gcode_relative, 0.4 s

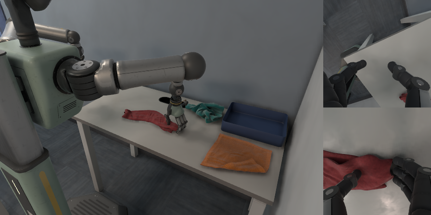R 512 -324 20, 1 4 -100, -20 -98 -4, 62, tips 0 -41 145, 23 39 146, 0 39 147, -23 39 147. L 457 303 134, 0 0 -100, 86 -51 0, 42, tips 0 31 145, 23 -103 129, 0 -29 147, -23 -103 129. Base. Camera -344 -773 726, 73 45 -52, 52 -85 -1

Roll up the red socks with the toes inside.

T1 G91 G1 X0.8 Y5.4 Z-0.2 A-0.5 B0.2 C-0.5 S48.3
T1 M100 (thumb) 0.0 4.9 0.1
T1 M100 (index) 0.0 -5.6 0.0
T1 M100 (middle) 0.0 -5.9 0.0
T1 M100 (ring) 0.0 -5.8 0.0
T2 G91 G1 X0.0 Y0.0 Z0.0 A0.0 B0.0 C0.0 S42.1
